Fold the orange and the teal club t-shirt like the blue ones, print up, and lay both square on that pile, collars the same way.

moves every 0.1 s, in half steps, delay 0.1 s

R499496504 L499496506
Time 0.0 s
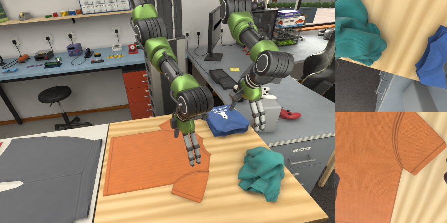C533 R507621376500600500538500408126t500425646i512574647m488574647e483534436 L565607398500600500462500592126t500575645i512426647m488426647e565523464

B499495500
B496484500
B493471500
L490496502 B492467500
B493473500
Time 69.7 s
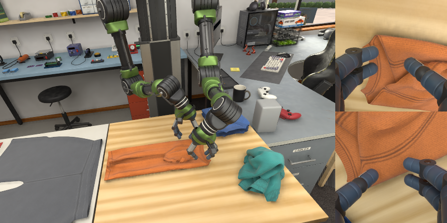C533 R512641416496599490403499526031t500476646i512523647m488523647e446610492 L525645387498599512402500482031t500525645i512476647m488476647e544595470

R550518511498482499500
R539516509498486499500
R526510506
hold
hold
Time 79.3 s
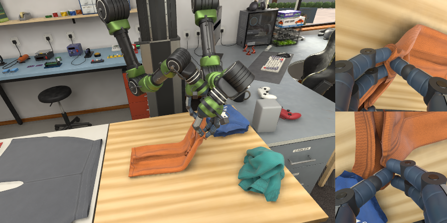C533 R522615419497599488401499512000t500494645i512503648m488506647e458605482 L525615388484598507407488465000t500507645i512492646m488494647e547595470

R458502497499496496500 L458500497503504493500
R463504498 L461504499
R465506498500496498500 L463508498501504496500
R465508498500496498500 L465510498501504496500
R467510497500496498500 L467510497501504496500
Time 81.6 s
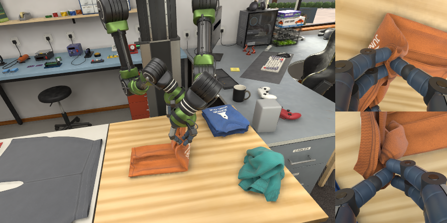C533 R502621417503599487400503504000t500494645i512503648m488506647e445609489 L505622385494599511404497472000t500507645i512492646m488494647e537592466

R467516497500496498500 L462516496500504498500
R464518496 L460518497500504498500
R460520497500496498500 L460520495500504498500
R460522495500496498500 L458522495500504498500
R458522497501494498500 L458522495500504498500
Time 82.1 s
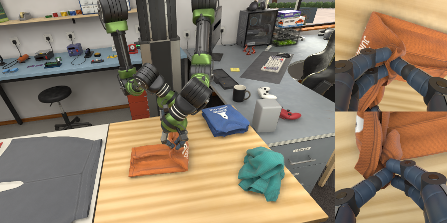C533 R495625415505599487400505502000t500494645i512503648m488506647e442610492 L497626384496599512403499474000t500507645i512492646m488494647e533591465

R458524495 L456522496
R456524496500496498500 L456524496500504500500
R456526496500496498500 L456526496500504500500
R456526496500494498500 L456526496498504500500
R456526496 L456524496498504500500
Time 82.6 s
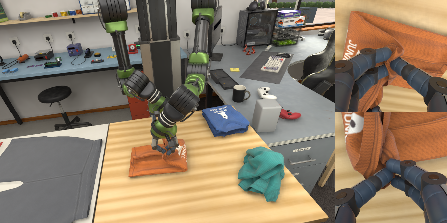C533 R486630414507599488400507498000t500494645i512503648m488506647e439611496 L488631383497599512403500477000t500507645i512492646m488494647e529588463

R456526496500496498500 L456526496498504500500
R458526497500496498500 L456526498500504500500
R458526497 L458526497500504500500
R460526497500496500500 L460524497500504500500
R460526497500496500500 L463526498498506500500
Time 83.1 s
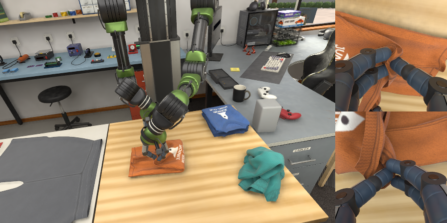C533 R477636413509599488400508495000t500494645i512503648m488506647e437611498 L479636382498599512402500480000t500507645i512492646m488494647e524585461

R463526498500496500500 L465524498
R463526498500496498500 L465524498498504500500
R465524500 L467522499500504500500
R469522499 L469520499
R471520499500498500500 L473518500500504502500
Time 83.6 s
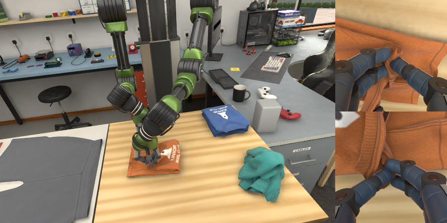C533 R469641412510599488401509492000t500494645i512503648m488506647e436611500 L471642381498599512401500483000t500507645i512492646m488494647e520581458

R475518500500498500500 L475516500
R477514499 L480514501
R486510501500498500500 L486508501498502500500
hold
hold
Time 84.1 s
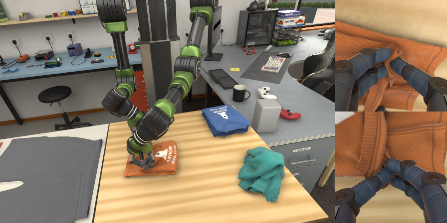C533 R464645412511599489401510491000t500494645i512503648m488506647e436611501 L466646380498599512401500485000t500507645i512492646m488494647e517577456

L502498501500500500500
hold
hold
hold
hold
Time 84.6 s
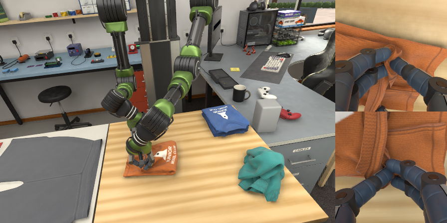C533 R464645412511599489401510491000t500494645i512503648m488506647e436611501 L466646380498599512401500485000t500507645i512492646m488494647e517577455

hold
R502498501 L503498503
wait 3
R500500502 L499500502
R498500500500502500500 L494500501500500502500
R494502501 L488500501
R492502500500504502500 L486502501499500504500
R490504500499504502500 L482504502
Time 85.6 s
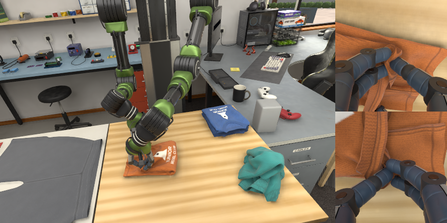C533 R464645411511599489401510491000t500494645i512503648m488506647e436611501 L465646380498599512401499485000t500507645i512492646m488494647e517576455

R490504500499504502500 L482504502499500504500
R492504500499504502500 L484502502
R492502500 L488500501
R496502501500502502500 L492500502499500502500
hold
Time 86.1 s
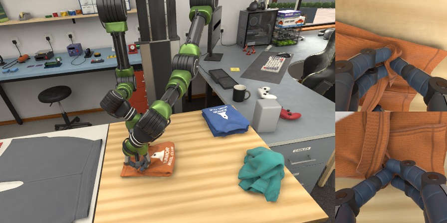C533 R461646411509599488401509494000t500494645i512503648m488506647e436611501 L462647380496599512401497485000t500507645i512492646m488494647e515574454

hold
hold
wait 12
R496498501500502502500t500524486i500480488m500482490 L499498502500496502500t500476486i500518491m500520489
R494498501t500513492i500492493m500492494 L495498503499494504500t500488493i500509495m500510494
R490498502499504504500t500496499i500508499m500505499 L491498504497494507500t500504499i500497499m500495498
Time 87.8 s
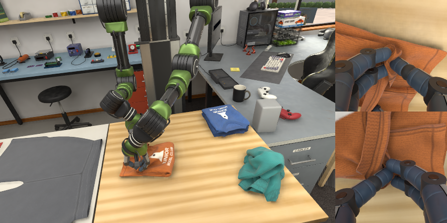C533 R461647411509599488400508495000t500494645i512503648m488506647e436611501 L461647380495599511401496485000t500507645i512492646m488494647e515574454

R488498503499504504500t500487500i500513499m500512500 L489498505496494507500t500512500i500491500m500488499
R486498503499504506500t500485502i500515500m500513501 L486498503496492507500t500514501i500490501m500487500
R486498503499504506500m500510501 L486498503497492507500t500512501i500492501
R484500504499504506500t500496501i500505501m500504501 L484498504497492507500t500504501i500496501m500496501
R484500502499504506500i500501500 L484498502497492507500i500499500
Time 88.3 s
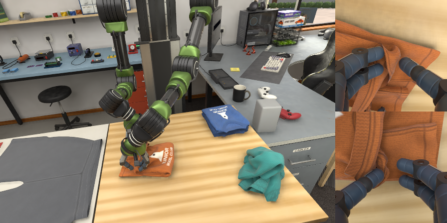C533 R458647411505599488400505497019t500481645i512517646m488518646e436611502 L458647380490599509402492480020t500520645i512482647m488482646e516578457

R480500503499504506500 L480498503497490507500t500498500i500501500
R478498503m500499500 L478500503497488505500m500501500
R474498502499502506500 L474500504497488505500
R472500502499502506500 L472500504495488505500
R470500503499502506500 L472498502496488507500
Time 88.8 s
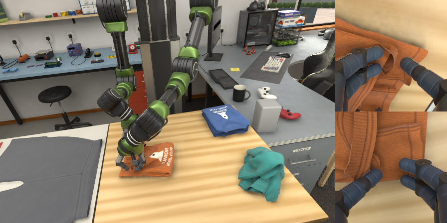C533 R454647411501599488400501500021t500480646i512518646m488518647e436611502 L454647380485599507404488473021t500520645i512482647m488482647e515579458

R470500503499502506500 L472500502496488507500
R472500502501502506500 L472500502497488507500
R473500500501502506500 L472500502497488505500
R476500502501502506500 L474500504497490505500
R478500501499502504500 L478500503499490502500
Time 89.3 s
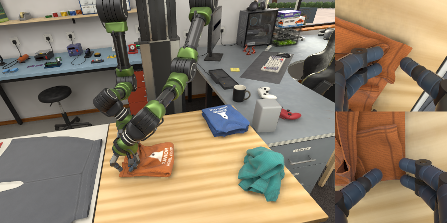C533 R448647411497599488400497501021t500480646i512518646m488518647e435611502 L448647380481598503408483466021t500520645i512482647m488482647e513580460

R482500502499504504500 L484500502499492502500
R488498503 L490498502
R495496503500504502500 L494494501
R499492502500504500500 L499490502
R500484502500504498500 L500484502
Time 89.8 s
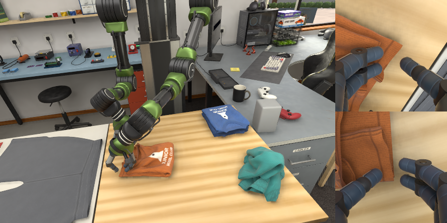C533 R444647411494599488400495503021t500480646i512518646m488518647e435611502 L444647380479598501410481461021t500520645i512482647m488482647e512580461

R502476501499504496500 L503476503
R504468501499506496500 L505470503
R504464501499506496500 L505464503500500498500
R506460501499506494500 L507462503
R506462501501506494500 L507464503
